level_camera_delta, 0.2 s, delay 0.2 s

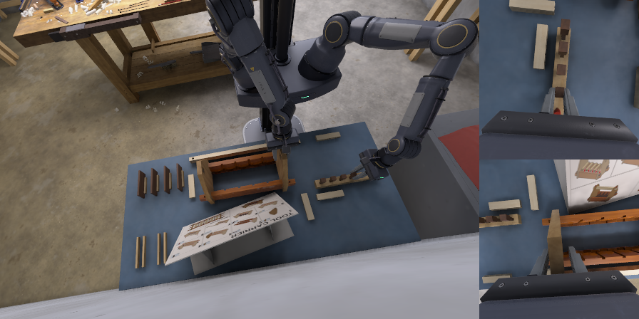R 81 792 371, 3 98 -22, -99 0 -15, 38. L 382 887 318, -34 94 -5, -15 0 99, 16. Base. Camera 947, -9 90 42, 99 10 0

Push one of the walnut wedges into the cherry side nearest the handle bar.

R500485503500500501501 L500485499500500500484 B500500500
